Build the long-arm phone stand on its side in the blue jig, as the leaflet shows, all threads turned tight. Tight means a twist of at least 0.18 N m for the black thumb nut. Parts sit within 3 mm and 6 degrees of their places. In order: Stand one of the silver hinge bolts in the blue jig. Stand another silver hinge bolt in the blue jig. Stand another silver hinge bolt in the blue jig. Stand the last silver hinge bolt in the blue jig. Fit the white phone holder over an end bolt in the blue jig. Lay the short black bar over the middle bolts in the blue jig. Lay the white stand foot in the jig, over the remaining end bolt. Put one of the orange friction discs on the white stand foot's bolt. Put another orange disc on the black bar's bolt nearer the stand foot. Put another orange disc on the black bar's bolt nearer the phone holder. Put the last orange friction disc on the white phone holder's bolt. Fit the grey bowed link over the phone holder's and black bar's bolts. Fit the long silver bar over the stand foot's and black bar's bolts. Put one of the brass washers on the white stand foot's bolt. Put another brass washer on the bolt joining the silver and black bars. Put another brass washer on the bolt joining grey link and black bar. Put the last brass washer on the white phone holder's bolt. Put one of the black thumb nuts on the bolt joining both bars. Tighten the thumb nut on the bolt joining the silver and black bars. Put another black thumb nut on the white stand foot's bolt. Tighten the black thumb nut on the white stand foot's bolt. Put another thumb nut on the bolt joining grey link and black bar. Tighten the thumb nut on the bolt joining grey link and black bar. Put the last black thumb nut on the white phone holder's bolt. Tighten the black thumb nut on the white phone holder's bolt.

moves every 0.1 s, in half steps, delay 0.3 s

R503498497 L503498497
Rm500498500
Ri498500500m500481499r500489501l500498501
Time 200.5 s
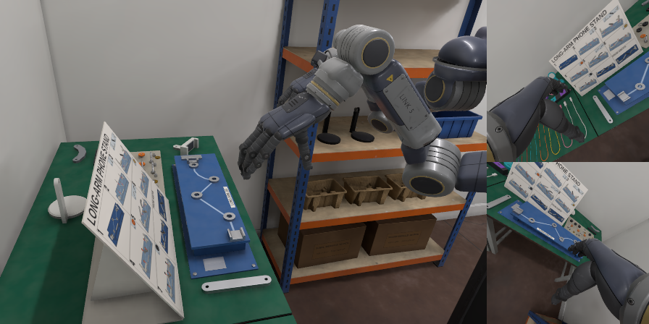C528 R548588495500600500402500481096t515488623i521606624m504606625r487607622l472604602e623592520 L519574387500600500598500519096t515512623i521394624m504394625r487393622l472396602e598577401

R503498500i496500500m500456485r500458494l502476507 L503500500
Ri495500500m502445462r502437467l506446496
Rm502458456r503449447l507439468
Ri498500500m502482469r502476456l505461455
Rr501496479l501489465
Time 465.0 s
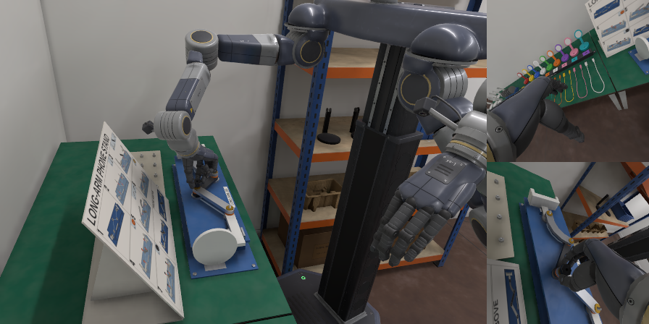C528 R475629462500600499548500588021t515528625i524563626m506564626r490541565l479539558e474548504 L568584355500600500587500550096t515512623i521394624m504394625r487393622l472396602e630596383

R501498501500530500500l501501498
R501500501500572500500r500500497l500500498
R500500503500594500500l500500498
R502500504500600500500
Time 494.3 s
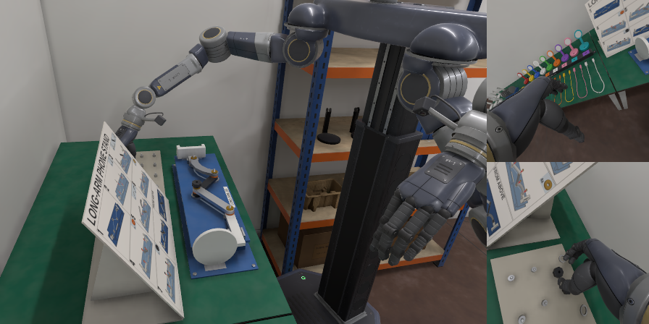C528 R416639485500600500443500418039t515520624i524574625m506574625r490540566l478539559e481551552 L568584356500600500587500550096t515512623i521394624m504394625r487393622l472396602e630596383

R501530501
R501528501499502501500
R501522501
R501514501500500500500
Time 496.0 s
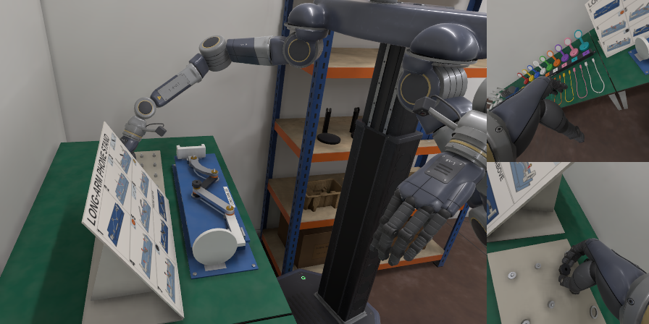C528 R415647485500600500442500419023t515526624i524564626m506564626r490540566l478539559e481558551 L568584356500600500587500550096t515512623i521394624m504394625r487393622l472396602e630596383

Rm500498498
Rm500497498r500500497
Rt500507499i500496499r500500497l501500498
Rm500496499l500500498
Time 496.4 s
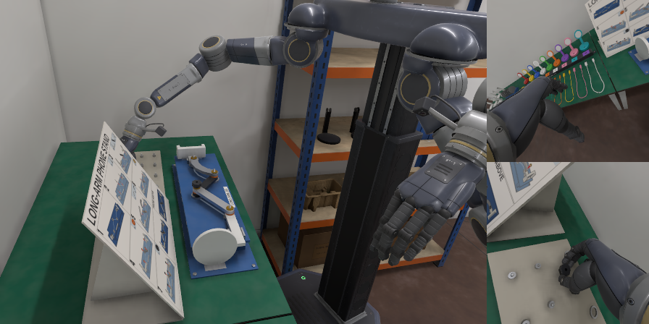C528 R415647485500600500442500419022t515527624i524564625m506563625r490540564l479539558e481558551 L568584356500600500587500550096t515512623i521394624m504394625r487393622l472396602e630596383

Rr500500497l500500498
Rt500508498i499496499r500500497l500500498
R503484500500498500500l500501498
R503468500500494500500r499501498
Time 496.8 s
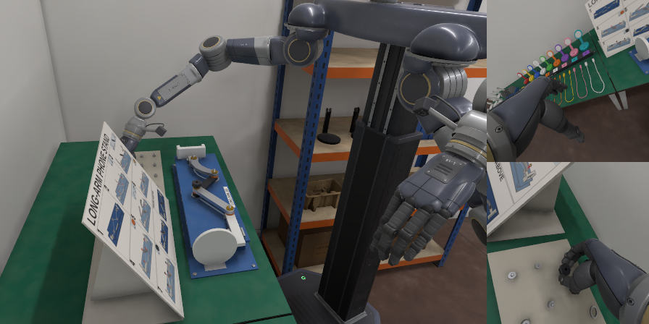C528 R415647485500600500442500419022t515527624i524564625m507564625r491540561l479539555e481558551 L568584356500600500587500550096t515512623i521394624m504394625r487393622l472396602e630596383

R510450501500484500500l500501498
R523436499500474500500t500508498i499495499r500501499
R545430498500464500500
R568432496500456500500r500501499l500501499
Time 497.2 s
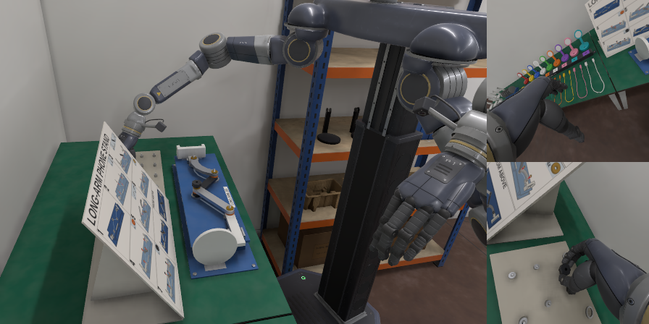C528 R416643485500600500445500416022t515527624i524564625m507564625r490540558l479540553e481556552 L567584356500600500587500550096t515512623i521394624m504394625r487393622l472396602e630596383

R582440493499454499500
R589452488499456499500
R594462482500456500500r500501499
R596470476500454500500
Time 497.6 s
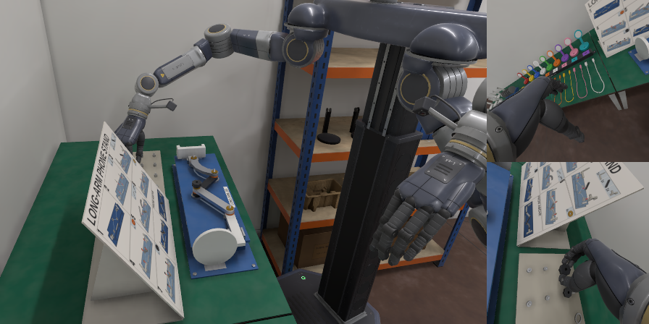C528 R427628485499600500471500404022t515527624i524564626m507564625r490541557l478541551e484549559 L568584356500600500587500550096t515512623i521394624m504394625r487393622l472396602e630596383

R595476469500454497500e502496504
R593480462500454497500e495502490
R590484454500454500500e485498481
R586490449500454500500e477498469
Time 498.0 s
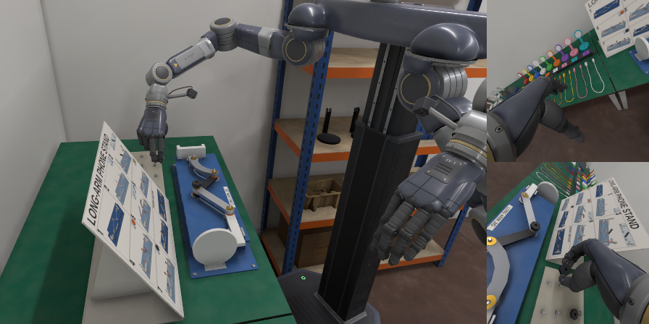C528 R448620480499600500506500400022t515527624i524564626m507564625r490542556l478542551e487544564 L568584356500600500587500550096t515512623i521394624m504394625r487393622l472396602e630596383

R583494440500456500500e472506456
R579496436500456500500
R576500431499454499500
R574504429500454497500
